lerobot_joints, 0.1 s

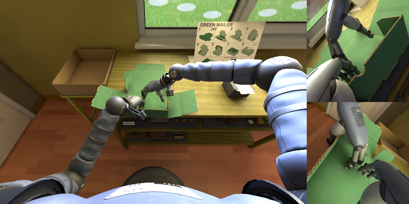R joints 86 23 -113 82 112 -33 -35, 538 0 35, 0 -1 -100, 17 98 -1, 96, tips 15 -9 124, 21 103 125, 4 102 125, -13 102 122, -28 102 104. L joints 10 13 -26 117 13 -80 8, 470 82 15, 4 -1 -100, -91 42 -4, 64, tips 16 -8 124, 21 -89 125, 5 -85 124, -12 -82 122, -28 -84 109. Torso joints 605. Base. Head 0 54. Camera 117 0 587, 59 0 -81, 0 -100 0
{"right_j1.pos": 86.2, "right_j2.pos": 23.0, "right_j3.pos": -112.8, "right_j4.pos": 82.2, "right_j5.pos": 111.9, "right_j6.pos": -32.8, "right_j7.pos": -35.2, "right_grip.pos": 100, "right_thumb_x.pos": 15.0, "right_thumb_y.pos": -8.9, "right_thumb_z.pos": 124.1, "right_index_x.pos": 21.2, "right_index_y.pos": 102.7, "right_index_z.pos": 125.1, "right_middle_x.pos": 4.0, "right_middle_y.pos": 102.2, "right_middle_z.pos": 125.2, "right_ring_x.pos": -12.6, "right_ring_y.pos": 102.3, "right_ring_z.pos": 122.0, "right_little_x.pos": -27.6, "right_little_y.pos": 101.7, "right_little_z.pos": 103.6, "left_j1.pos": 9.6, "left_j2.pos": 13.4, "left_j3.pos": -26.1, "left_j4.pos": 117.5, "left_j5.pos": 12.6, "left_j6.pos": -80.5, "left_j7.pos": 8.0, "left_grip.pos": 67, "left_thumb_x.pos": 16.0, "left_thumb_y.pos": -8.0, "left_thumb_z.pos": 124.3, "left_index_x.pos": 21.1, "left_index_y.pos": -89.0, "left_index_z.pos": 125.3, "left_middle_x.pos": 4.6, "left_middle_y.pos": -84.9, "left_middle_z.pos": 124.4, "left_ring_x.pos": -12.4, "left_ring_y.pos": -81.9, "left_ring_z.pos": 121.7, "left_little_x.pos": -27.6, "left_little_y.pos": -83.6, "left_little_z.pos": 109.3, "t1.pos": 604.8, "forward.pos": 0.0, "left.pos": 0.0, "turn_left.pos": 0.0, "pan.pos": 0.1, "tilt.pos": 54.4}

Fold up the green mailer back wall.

{"right_j1.pos": 86.2, "right_j2.pos": 22.9, "right_j3.pos": -112.1, "right_j4.pos": 81.4, "right_j5.pos": 112.6, "right_j6.pos": -33.9, "right_j7.pos": -35.9, "right_grip.pos": 95, "right_thumb_x.pos": 15.0, "right_thumb_y.pos": -3.4, "right_thumb_z.pos": 124.0, "right_index_x.pos": 21.2, "right_index_y.pos": 96.7, "right_index_z.pos": 125.1, "right_middle_x.pos": 4.0, "right_middle_y.pos": 97.2, "right_middle_z.pos": 125.2, "right_ring_x.pos": -12.5, "right_ring_y.pos": 98.4, "right_ring_z.pos": 122.0, "right_little_x.pos": -27.6, "right_little_y.pos": 100.7, "right_little_z.pos": 104.1, "left_j1.pos": 10.4, "left_j2.pos": 13.2, "left_j3.pos": -26.2, "left_j4.pos": 113.9, "left_j5.pos": 13.7, "left_j6.pos": -80.8, "left_j7.pos": 7.3, "left_grip.pos": 51, "left_thumb_x.pos": 15.8, "left_thumb_y.pos": -15.2, "left_thumb_z.pos": 124.5, "left_index_x.pos": 21.0, "left_index_y.pos": -85.5, "left_index_z.pos": 125.2, "left_middle_x.pos": 4.4, "left_middle_y.pos": -83.1, "left_middle_z.pos": 124.7, "left_ring_x.pos": -12.5, "left_ring_y.pos": -81.7, "left_ring_z.pos": 121.7, "left_little_x.pos": -27.7, "left_little_y.pos": -83.6, "left_little_z.pos": 109.3, "t1.pos": 603.9, "forward.pos": 0.2, "left.pos": 0.0, "turn_left.pos": 0.0, "pan.pos": 0.1, "tilt.pos": 54.4}
